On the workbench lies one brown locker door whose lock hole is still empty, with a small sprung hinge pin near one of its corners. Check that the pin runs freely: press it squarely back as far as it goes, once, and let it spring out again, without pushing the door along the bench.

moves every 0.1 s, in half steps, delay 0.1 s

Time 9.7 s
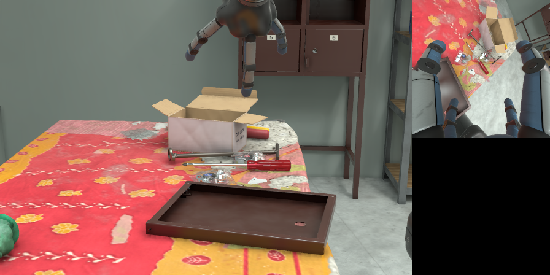C515 R514532533489571570598496519150t500414647i586500647m500586647r414500647e611475490

hold
Rt500498499i503500499m500503499r497500499
Rt500490495i510500495m500510495r490500495
Rt500481488i520500489m500520489r480500489
Rt500477483i524500484m500524484r476500484
Rt500481485i520500486m500520486r480500486
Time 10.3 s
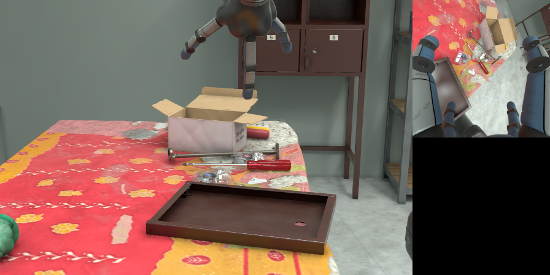C515 R514532533489571570598496519150t500401639i598500641m500598641r402500641e611475490

Rt500490490
Rt500496496i506500495m500506495r494500495
hold
Rt500501500i500500499m500500499r500500499
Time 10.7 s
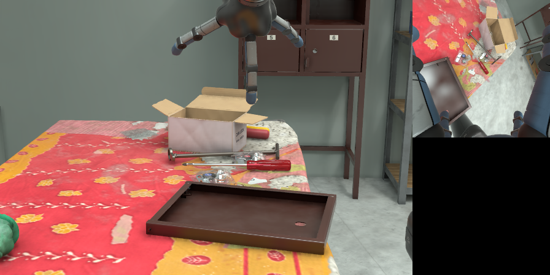C515 R514532533489571570598496519150t500387627i614500629m500614629r386500629e611475490

R493506495497496495500t500507505i493500504m500493504r507500504
R481514488491490489500t500512510i488500508m500488508r512500508
R465528476483480480500t500504504i499500501m500499501r501500501
R452544465474470471500t500505503i492500505m500492505r508500505
R440564456468460465500t500501501i499500500m500499500r501500500
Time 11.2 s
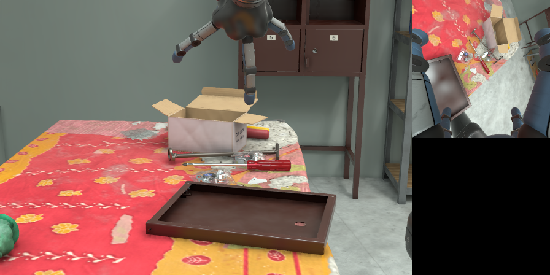C515 R511535530490575565596490526150t500395634i606500634m500606634r394500634e606475483

R433580453465454463500t500504503i497500501m500497501r503500501
R438584457466454469500t500502502i497500502m500497502r503500502e417524465
R450574466473462477500t500503503i496500503m500496503r504500503e438518504
R465560476477470484500t500504502i490500505m500490505r510500505e458510536
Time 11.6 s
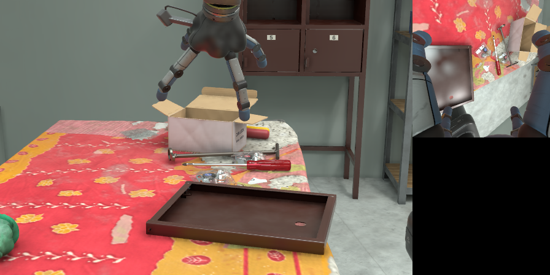C515 R501547523493587550585479549150t500398636i603500636m500603636r397500636e594478475

R470552480480474486500t500514507i477500510m500477510r523500510e467508547
R473550481481476488500t500501501i497500502m500497502r503500502e469508550
R473556481481474488500t500505503i492500504m500492504r508500504e467510554
R473562481480472489500t500499501i506500499m500506499r494500499e466514557
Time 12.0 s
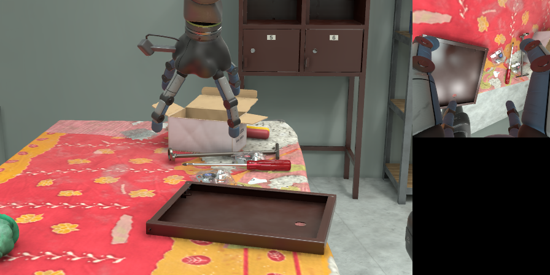C515 R496557519495593537573478565150t500407641i588500644m500588644r412500644e587480481

R473568481477468488500t500496498i508500496m500508496r492500496e463518561
R469580479472464488500e459524568
R468596477469458486500e450534577
R470602480467456487500i503500498m500503498r497500498e449542583
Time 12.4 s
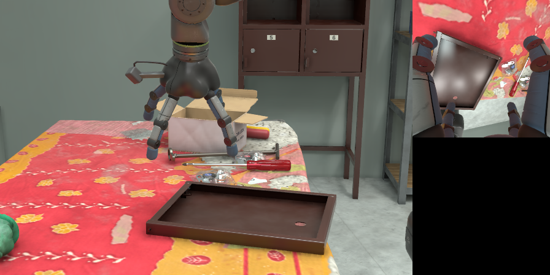C515 R491568515496597525559482579150t500403640i596500640m500596640r404500640e581483491

R474598483467456491500e452544581
R481584488471464494500e463542572
R486564492479472496500e475536561
R493540495487482498500e484526544
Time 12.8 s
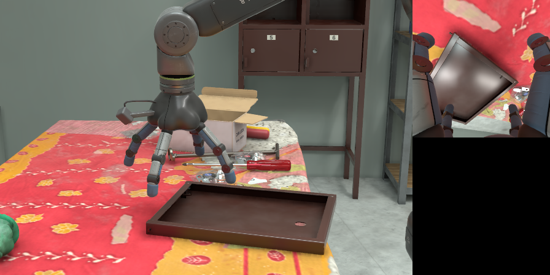C515 R487585512499600506536495593150t500401638i599500639m500599639r401500639e573490504

R497520499493490500500e493512525
hold
R500502500
hold
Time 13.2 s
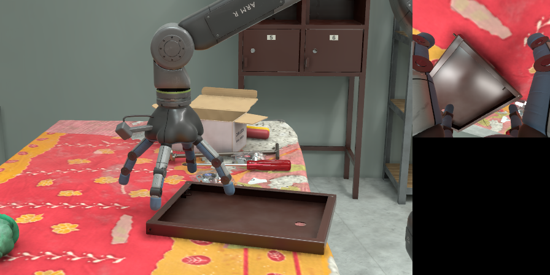C515 R486590511500600500529500596150t500401638i599500639m500599639r401500639e570493509

hold
R498520501e495508512
R498538504e490516522
R499550503e489522532
R499544503e490522531
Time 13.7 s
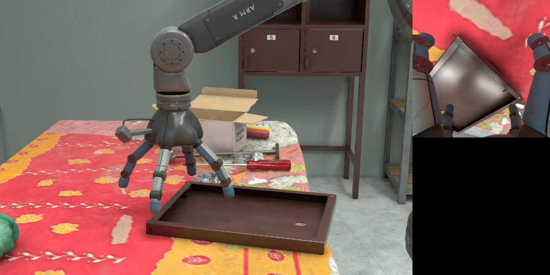C515 R485592511500600500529500596150t500401638i599500639m500599639r401500639e570494511

R500534500e493518527
R500524500t500504503i498500502m500498502r502500502e496514521
R500516500t500509506i492500505m500492505r508500505e498512517
R500512500t500513508i488500508m500488508r512500508e497510515
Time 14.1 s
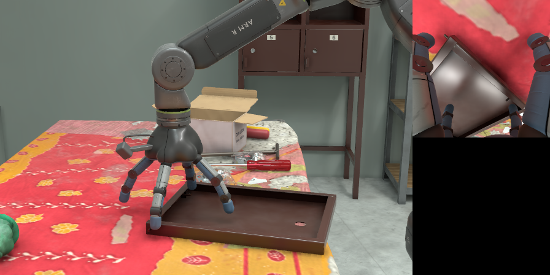C515 R485599511500600500529500596150t500401639i599500639m500599639r401500639e568498516

R499506498t500512506i487500507m500487507r513500507e499508514
R499504498t500503501i488500504m500499500r512500504e501508513
R499504498t500500499i496500501m500494502r504500501e501508513
R499504498t500505501i490500503m500484505r510500503e501508513
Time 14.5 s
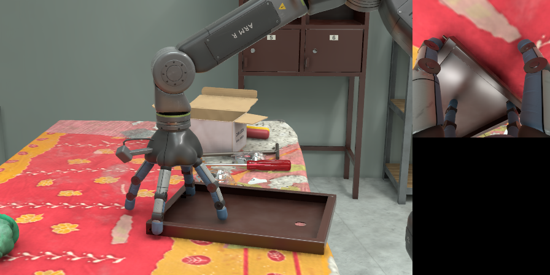C515 R485600511500600500529500596150t500410644i585500646m500593643r415500646e568499518

R498502497t500513504i482500505m500473509r518500505e501508513
R499500494t500516505i478500505m500471509r522500505e500506512
Rt500520507i477500504m500470508r523500504e501506509
R498504497t500522507i482500500m501472505r518499501
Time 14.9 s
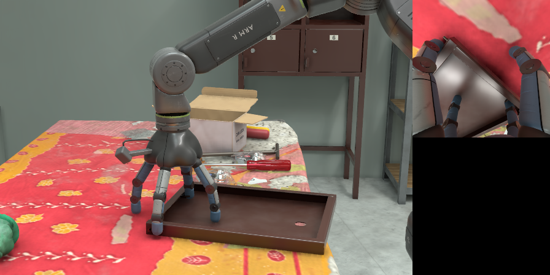C515 R485600511500600500529500596150t500413645i569500651m500585646r428500650e568500520

Rt500522506i489500500m501471505r512499500
R499506498t500520505i497500499m501470505r506499499
Ri498500500r500499500
Rt501516504i502500499m502472505r494499499
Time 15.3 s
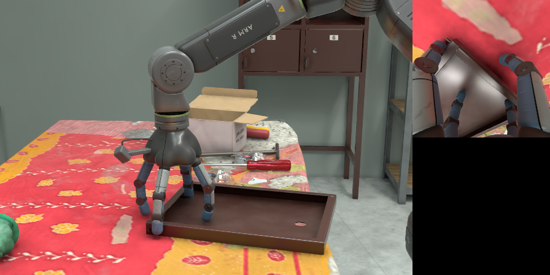C515 R485600510500600500529500596150t500415647i554500651m500587645r441500651e568501521

Rt501513504i507500500m503478505r488500499
Rt501509503i513500499m504483504r483500497
Rt501505502i505500500m502491503r495500499
R501506502t500501500i494500500m499500500r509500501
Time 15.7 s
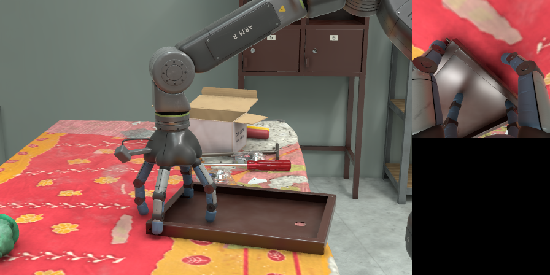C515 R485600510500600499529501596150t500414646i560500651m500587645r431499650e568501521

R500504504t500500501i492500500m499501500r511500502
R500504504t500499500i495500501m499500501r507500502
R501504506i499500501m500498502r503500501
Rt500500501i501500501m500497502r501501501
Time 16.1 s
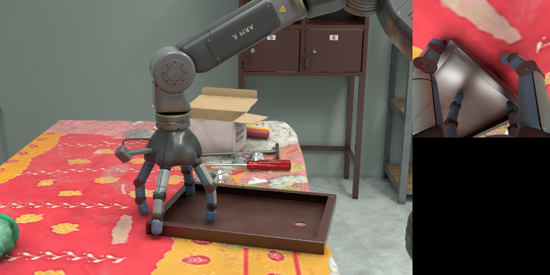C515 R485600511500600499529500596150t500410645i557500651m500594642r434499650e568501521

R503502505t500497500i521500499m500501499r486501499
R502496503t500493496i537501491m500506495r473502493e504500507
R502484503t500490492i548501482m501512490r464502486e509500511
R501468502t500491492i528501487m500509493r478501490e511498512
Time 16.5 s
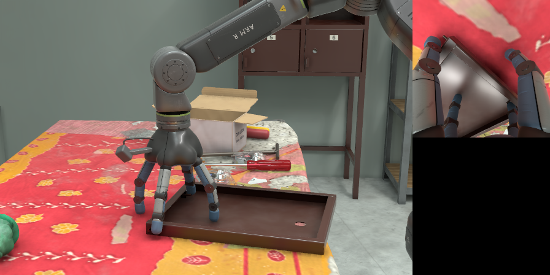C515 R485600511500600500529500596150t500406644i573500651m500595641r423499650e569500521

R500450500502500503500t500496496i511500493m500504497r490500493
R500436500502500508500t500501500i499500499m500498501r499500498
R502428499504500519500t500504502i497500501m500495503
R503424501505500529500m500495504
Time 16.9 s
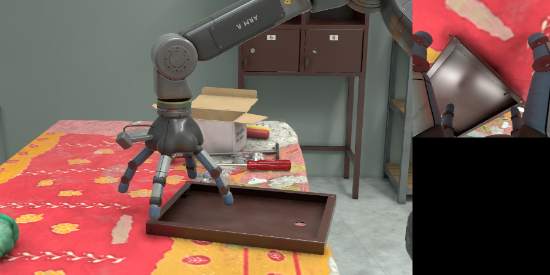C515 R485593511498600501529500596150t500399637i599500639m500603635r402500640e572499522

R504424500509500539500e584438481
R504426500509500543500e592440475
R504432500510500545500e591444470
R504440500510500545500e587450463
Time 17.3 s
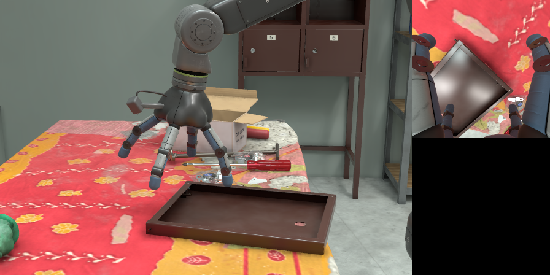C515 R485580512479598504529502596150t500402639i597500639m500599639r402500639e584489519

R503448498510500545500e583456459
R503456498508500546500e578462455
R503466498508500542500e565470453
R504478500506500534500e548476456
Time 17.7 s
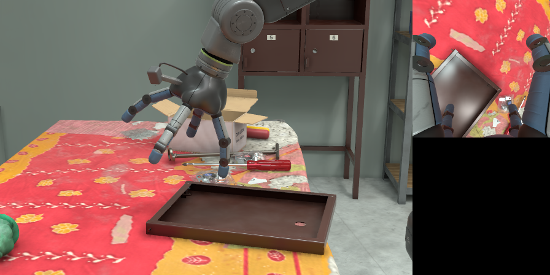C515 R485570512454588510528504596150t500402639i597500639m500598639r402500639e599481512

R503488498504500523500i501500500e529486467
R502496499e514492480
hold
hold
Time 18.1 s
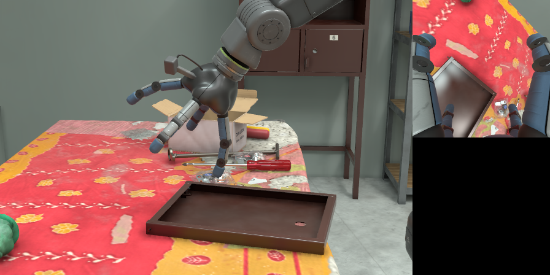C515 R485567511440579512527506596150t500402639i598500639m500598639r402500639e605478506

hold
hold
hold
hold
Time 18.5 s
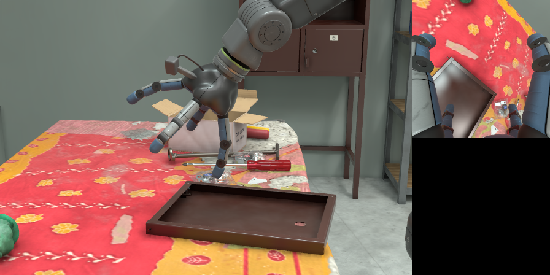C515 R485567511440579512527506596150t500402639i599500639m500598639r402500639e605478506

hold
hold
hold
hold
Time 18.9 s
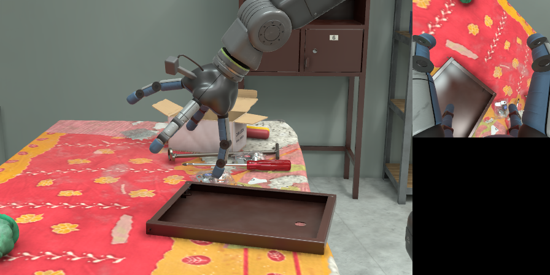C515 R485567511440579512527506596150t500402639i599500639m500598639r402500639e605478506

done
